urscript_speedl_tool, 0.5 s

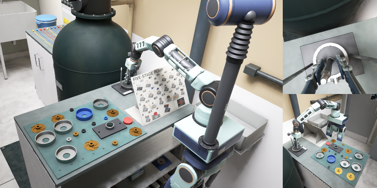R -16 901 1560, -16 97 18, 76 0 65, 36. Base. Camera 974, 5 55 84, 100 -8 0

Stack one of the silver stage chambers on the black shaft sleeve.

speedl(in_tool([0.051, -0.004, -0.216, 0.00, 0.00, 0.00]), a=5)
rq_move(188)
set_base([0.000, 0.000, 0.000])
